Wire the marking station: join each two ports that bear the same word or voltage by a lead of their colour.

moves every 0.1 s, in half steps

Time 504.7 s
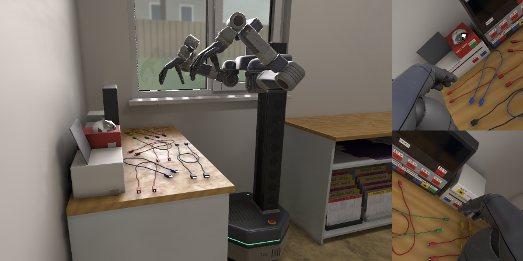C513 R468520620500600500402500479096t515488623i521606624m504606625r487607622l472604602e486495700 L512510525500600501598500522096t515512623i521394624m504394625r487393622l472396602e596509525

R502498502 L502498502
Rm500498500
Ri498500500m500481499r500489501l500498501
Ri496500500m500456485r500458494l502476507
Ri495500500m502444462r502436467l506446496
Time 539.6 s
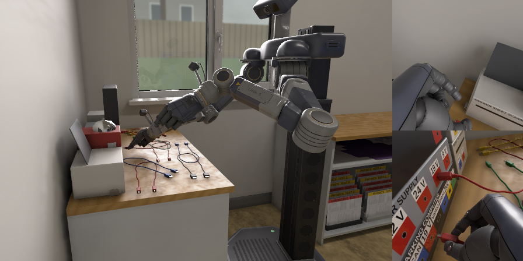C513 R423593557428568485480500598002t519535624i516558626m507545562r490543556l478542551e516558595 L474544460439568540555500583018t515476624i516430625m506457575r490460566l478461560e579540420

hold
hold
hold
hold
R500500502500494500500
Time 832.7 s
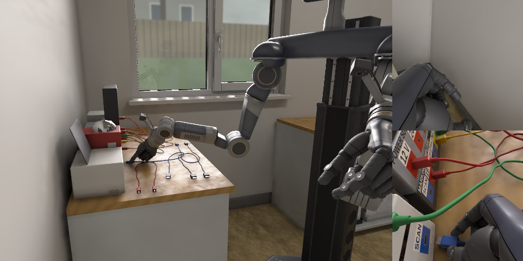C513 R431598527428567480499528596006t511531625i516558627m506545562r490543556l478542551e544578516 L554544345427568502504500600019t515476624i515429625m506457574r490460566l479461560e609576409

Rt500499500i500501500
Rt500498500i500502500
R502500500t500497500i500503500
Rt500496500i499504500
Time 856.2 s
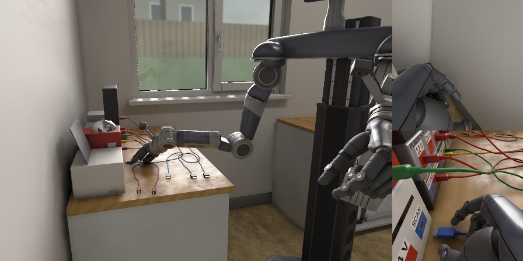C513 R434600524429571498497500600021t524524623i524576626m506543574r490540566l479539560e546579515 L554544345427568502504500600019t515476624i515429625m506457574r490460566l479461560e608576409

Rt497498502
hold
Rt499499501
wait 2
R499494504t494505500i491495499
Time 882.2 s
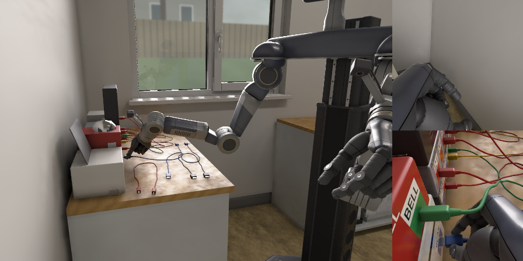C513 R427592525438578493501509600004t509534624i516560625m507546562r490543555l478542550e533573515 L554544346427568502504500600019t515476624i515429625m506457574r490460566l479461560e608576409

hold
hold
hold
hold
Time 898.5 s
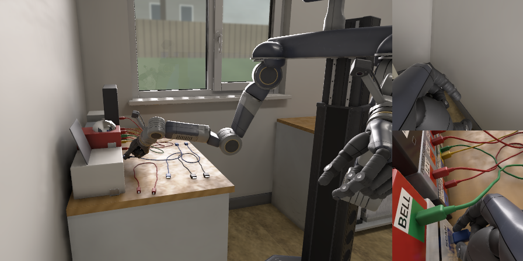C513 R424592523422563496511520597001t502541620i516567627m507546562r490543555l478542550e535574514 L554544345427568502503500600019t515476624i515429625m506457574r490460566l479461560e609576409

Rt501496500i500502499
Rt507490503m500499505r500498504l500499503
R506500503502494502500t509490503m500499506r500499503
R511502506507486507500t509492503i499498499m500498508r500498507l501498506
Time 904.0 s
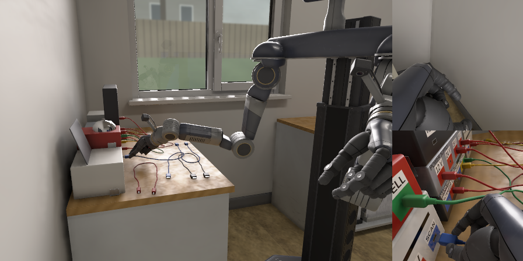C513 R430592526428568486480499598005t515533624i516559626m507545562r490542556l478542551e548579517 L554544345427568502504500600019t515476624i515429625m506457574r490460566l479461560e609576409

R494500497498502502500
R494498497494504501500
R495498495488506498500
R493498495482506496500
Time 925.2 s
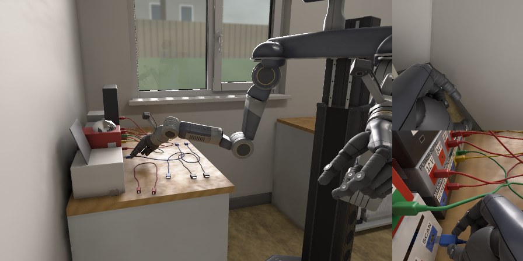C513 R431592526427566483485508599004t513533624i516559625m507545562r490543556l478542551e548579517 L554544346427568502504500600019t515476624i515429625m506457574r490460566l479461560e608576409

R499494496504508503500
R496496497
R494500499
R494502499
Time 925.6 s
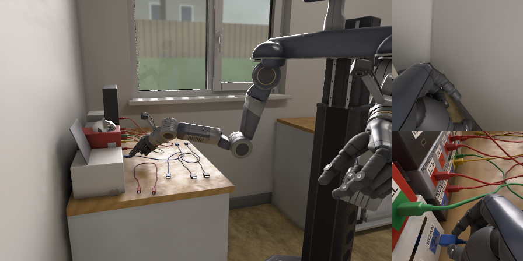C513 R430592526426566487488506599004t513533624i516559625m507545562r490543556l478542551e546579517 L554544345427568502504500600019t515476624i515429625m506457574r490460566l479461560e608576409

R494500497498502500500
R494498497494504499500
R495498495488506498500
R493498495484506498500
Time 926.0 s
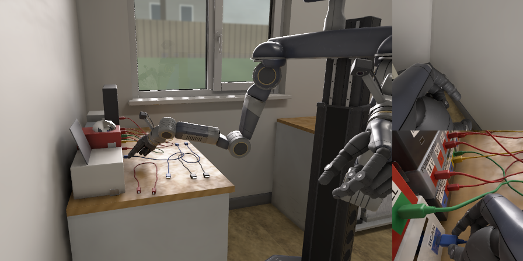C513 R429592526426566486492511599004t512533624i516559625m507545562r490543556l478542551e544578517 L555544346427568503504500600019t515476624i515429625m506457574r490460566l479461560e608576409

R491500495484504498500
R490500497488502498500
hold
hold
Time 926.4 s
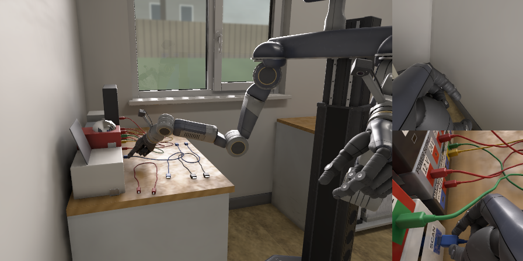C513 R429592526427566483495519598004t510533623i516559625m507545562r490543556l478542551e542577517 L555544346427568503504500600019t515476624i515429625m506457574r490460566l479461560e608576409

hold
R491500491492504513500t509535483i508465481
R490500486485510524500t509537482i508463479
R486500484482510528500t510537481
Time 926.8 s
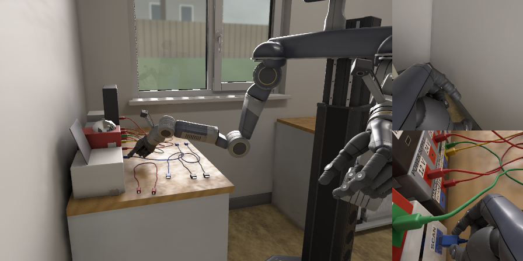C513 R428592525421559483498524597003t509534623i516560625m507545562r490543556l478542551e544578516 L555544346427568503504500600019t515476624i515429625m506457574r490460566l479461560e608576409

R484498482484510528500
R486498482485510522500
R484496482485508518500i508462478
R482498481490504513500
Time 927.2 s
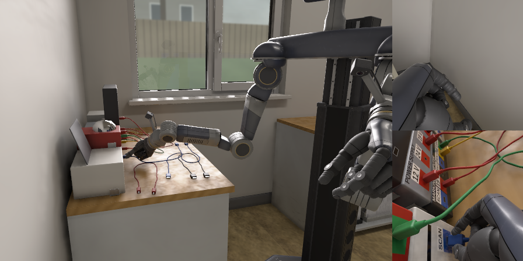C513 R426591524411544486502534594001t505537622i516560625m507545562r490543556l478542551e546579514 L554544346427568502504500600019t515476624i515429625m506457574r490460566l479461560e608576409

R484498482495502505500
R490496483498498502500
R492496485500494502500
R495500489506490503500
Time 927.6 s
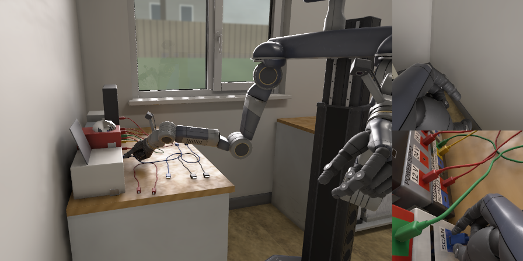C513 R425591524410542487503536593001t505537621i516561626m507545562r490543556l478542551e545579514 L554544346427568502504500600019t515476624i515429625m506457574r490460566l479461560e608576409

R501500492510486503500
R503502496509484505500
R505502497509484505500
R505500495506488503500
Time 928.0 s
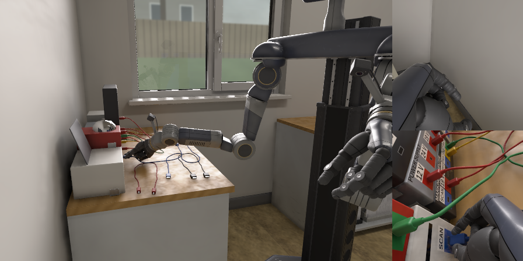C513 R426592524411541482494529596001t506537622i516561626m507545562r490543556l478542551e549580514 L554544346427568502503500600019t515476624i515429625m506457574r490460566l479461560e608576409

hold
R499498492
hold
hold
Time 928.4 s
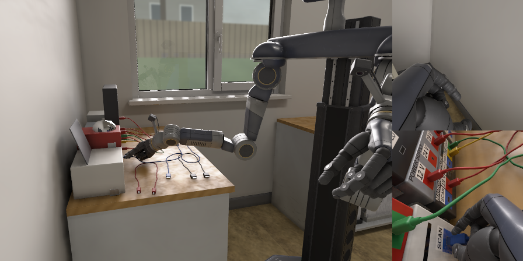C513 R427592524411541480492528596001t506537622i516561626m507545562r490543556l478542551e550580514 L554544346427568502504500600019t515476624i515429625m506457574r490460566l479461560e608576409

hold
hold
hold
hold
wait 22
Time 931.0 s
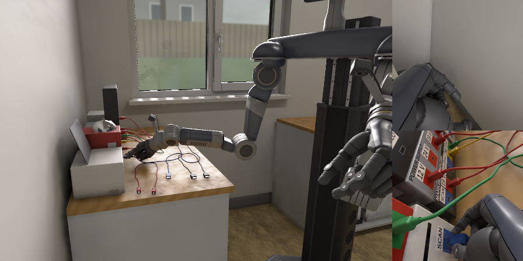C513 R427592524411541480492528596001t506537622i516561626m507545562r490543556l478542551e550580514 L554544346427568502504500600019t515476624i515429625m506457574r490460566l479461560e608576409

hold
hold
hold
hold
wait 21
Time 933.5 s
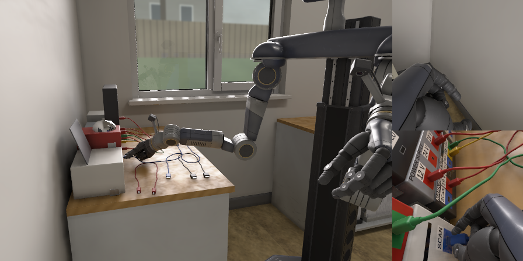C513 R426592524411541480492528596001t505537622i516560626m507545562r490543556l478542551e550580514 L554544346427568502504500600019t515476624i515429625m506457574r490460566l479461560e608576409

hold
hold
hold
hold
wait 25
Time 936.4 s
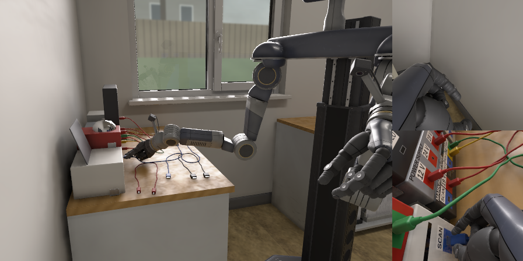C513 R426592524411541480492528596001t505537622i516560626m507545562r490543556l478542551e550580514 L554544346427568502504500600019t515476624i515429625m506457574r490460566l479461560e608576409

hold
hold
hold
hold
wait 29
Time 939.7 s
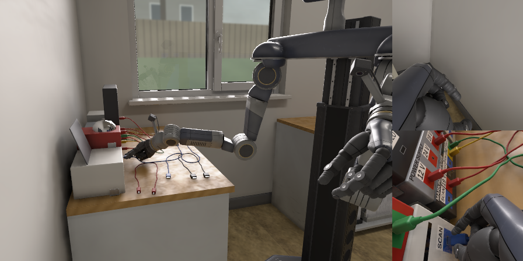C513 R426592524411541480492528596001t504537621i516560626m507545562r490543556l478542551e550580514 L554544346427568502504500600019t515476624i515429625m506457574r490460566l479461560e608576409

R500498498
R500498502498496500500t514532485i507462479
R498498502496496499500t514531486i507464481
R498498502494498499500t514530487i506465482
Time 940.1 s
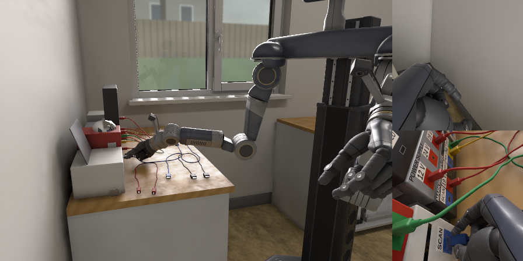C513 R426592525411541478491530595000t503537621i517559625m507545562r490543556l478542551e550580515 L554544345427568502504500600019t515476624i515429625m506457574r490460566l479461560e608576409

R496498497492500499500t515529488i506467483
R493498495492500499500
R493498493494500499500i505469484
R493498491496500499500t515529488
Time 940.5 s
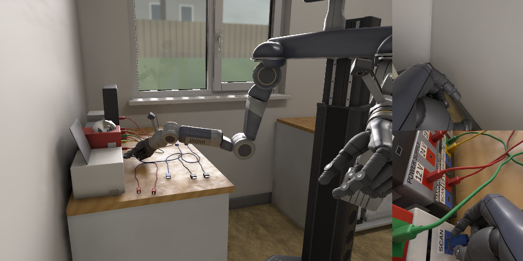C513 R426591525412541477492534594000t502536621i517558625m507545562r490543556l478542551e549580515 L555544346427568502504500600019t515476624i515429625m506457574r490460566l479461560e608576409

R493498491
hold
hold
R495500493502496502500t515525492i504472487
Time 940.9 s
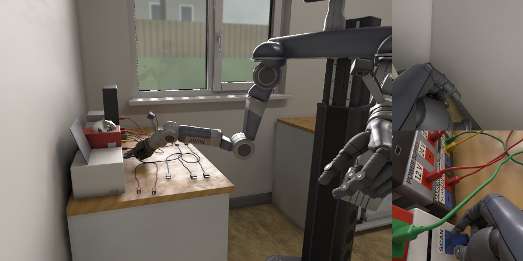C513 R426591525412541477492535593000t502536621i517558625m507545562r490543556l478542551e548579515 L555544346427568502504500600019t515476624i515429625m506457574r490460566l479461560e608576409

R495502495506492503500t515522493i504475489
R494504497509490505500t514520494i503476490
R496504497511490506500t514519495i503477491
R496504497511490506500t514519495i504478491
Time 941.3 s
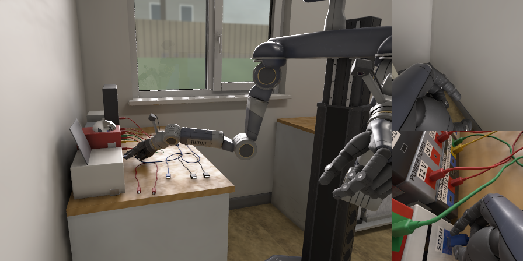C513 R426592525412541475486528595001t504536622i519559626m507545562r490543556l478542551e551580515 L555544345427568502504500600019t515476624i515429625m506457574r490460566l479461560e608576409

R494502499509492505500t513518495i502479491e505500509
hold
Ri498480492
R494498497502498502500t509515496i494486494
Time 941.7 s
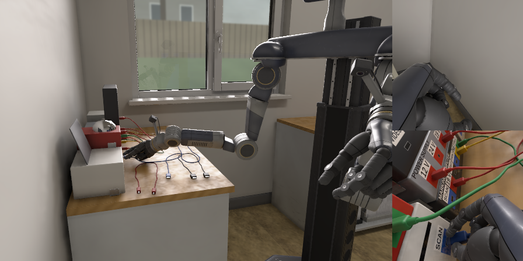C513 R426592525412540474483525595000t507538622i523554625m507545562r490543557l478542551e552580516 L554544345427568502504500600019t515476624i515429625m506457574r490460566l479461560e608576409

hold
R496502497
Ri502482493
hold
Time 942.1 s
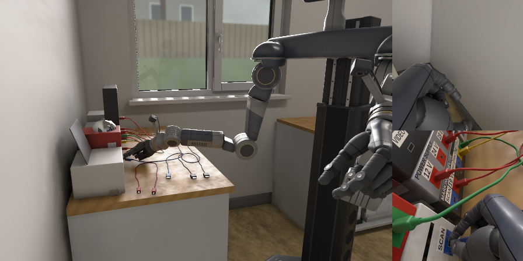C513 R425592525412540474482524595000t512542622i519549624m507545562r490543556l478542551e551580516 L554544345427568502504500600019t515476624i515429625m506457574r490460566l479461560e608576409

hold
Rt504511496
R506498503t503491502i496511502m500499509r500498507l501498506
R511496506t503483502i495520502
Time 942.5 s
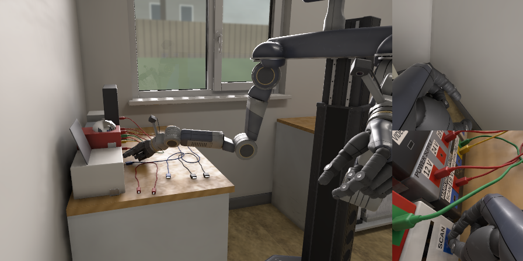C513 R425593525412540474482524595000t514539623i519553624m507544567r490542560l479540554e551580516 L554544345427568502504500600019t515476624i515429625m506457574r490460566l479461560e608576409

R517492506502500500500t502482502i495520502
R521494507509494495500m499500505l500500502
R523500507516490486500i499505500m499500502r500500502l500500502
R522502505521488483500m500500502
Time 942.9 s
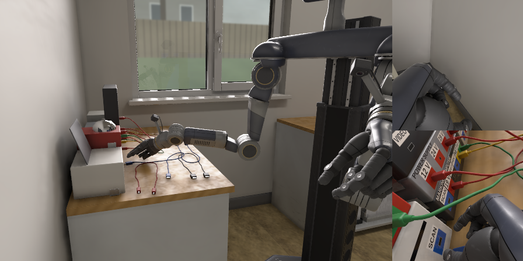C513 R430593526416548473479517596018t515524625i516570626m506544573r490541564l479540558e555581515 L554544345427568502504500600019t515476624i515429625m506457574r490460566l479461560e608576409

R516500502525486481500m500500501
R514502504525484479500r500499501l500499501
R514502504523486481500
R512500502518490484500r500499501
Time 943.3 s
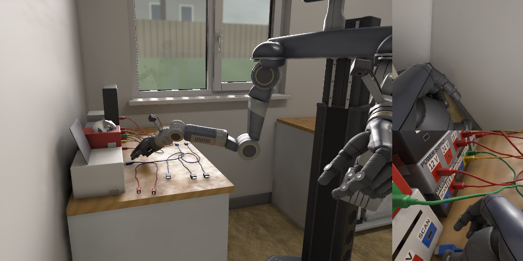C513 R433594527427564475470504595019t515523625i515570626m506543574r490541565l478539560e555581516 L554544345427568502504500600019t515476624i515429625m506457574r490460566l479461560e609576409

R508500501514492488500
R504500501509494493500
hold
hold
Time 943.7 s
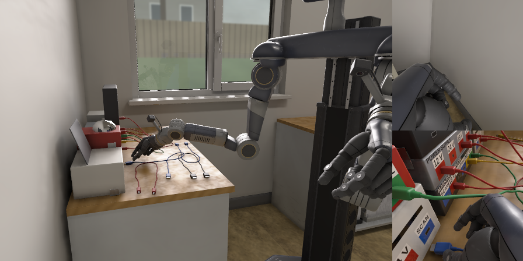C513 R434594527431569476467500594019t515523625i515570626m506543574r490540566l478539560e554581517 L554544345427568502504500600019t515476624i515429625m506457574r490460566l479461560e609576409

R498500498500490502500
R495502493500480502500
R495504493500478502500
R495502495500480500500
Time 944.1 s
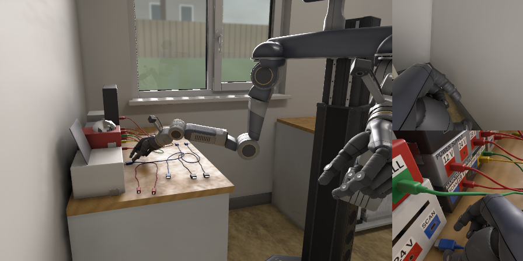C513 R432595526434568467455500589019t515523625i515570626m506543574r490540566l478539560e555581517 L554544346427568502504500600019t515476624i515429625m506457574r490460566l479461560e609576409

R496500497498488500500
hold
hold
hold
R502504498502498500500t500506500i500494500
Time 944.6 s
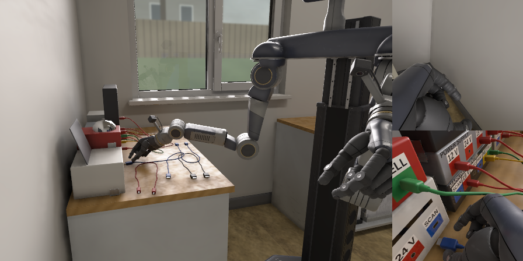C513 R432595525436568464452501588019t515523625i515570626m506543574r490540566l478539560e554580518 L554544345427568502504500600019t515476624i515429625m506457574r490460566l479461560e608576409

R500512498
R500516498i500494500
R500514498t500505500i500494500
R500510500t500504500i500494500
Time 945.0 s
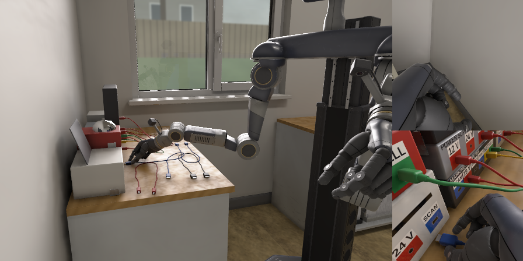C513 R432598525436568464451500587009t515529625i516563626m506543574r490540566l478539560e555581518 L554544345427568502504500600019t515476624i515429625m506457574r490460566l479461560e608576409

R500506500t500504500i501494500
R502504500t500501499i500497499
R502502500t501512496i502488495m500500499r500500499l501501499
Rt502522492i504478491m500500497r500500497l501500497
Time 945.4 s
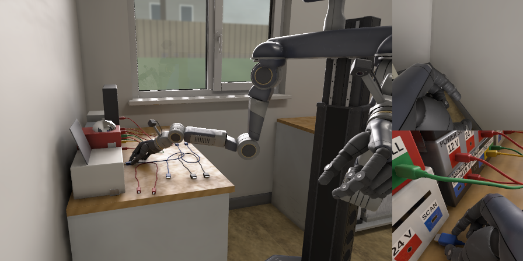C513 R431599525436568464451500587006t516531624i516560625m506544574r490540566l478539559e555581518 L554544345427568502504500600019t515476624i515429625m506457574r490460566l479461560e608576409

Rt503529488i505473487l501501497
Rt502528489m500500497r500500497
Rt503527489m500500497r500500497l501501497
Rm500500497
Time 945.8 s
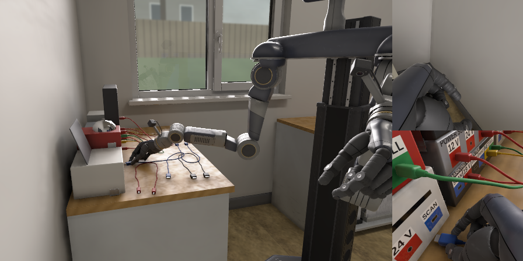C513 R431599525436568464451500587004t515532624i516559625m506544570r490540562l479540556e555581518 L554544345427568502504500600019t515476624i515429625m506457574r490460566l479461560e609576409

R502498500m500500497r500500497
R502492500i505474488m500500497r500501497l500500498
R504484501502500500500
R504470501502508500500m500500497r500501497l500500498
